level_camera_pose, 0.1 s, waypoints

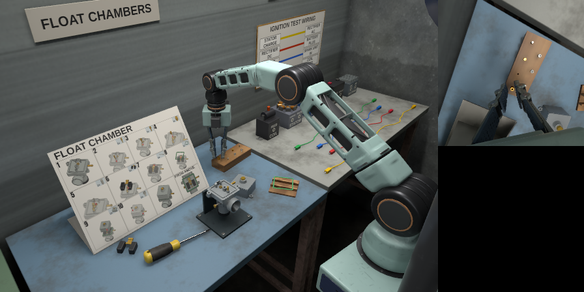R -20 663 1051, 1 100 0, 99 -1 -10, 20. Base. Camera 719, -1 52 86, 100 3 0
R495666513501600500599499490020 B500500500

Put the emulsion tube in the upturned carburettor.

R495666513501600500599499489000 B500499500
